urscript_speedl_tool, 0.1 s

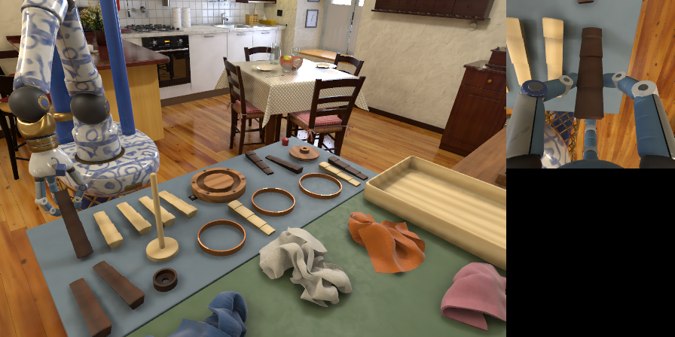R -444 486 648, 14 98 -14, -96 10 -26, 55, tips 0 -24 147, 20 12 146, -50 29 147. Base. Camera 598, 2 49 87, 100 -4 0

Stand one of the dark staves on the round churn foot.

speedl(in_tool([0.086, -0.046, -0.037, -0.37, -0.64, 0.00]), a=5)
rq_move(184)
set_thumb([0.000, 0.000, 0.000])
set_index([0.000, 0.000, 0.000])
set_middle([0.000, 0.000, 0.000])
set_base([0.000, 0.000, 0.00])
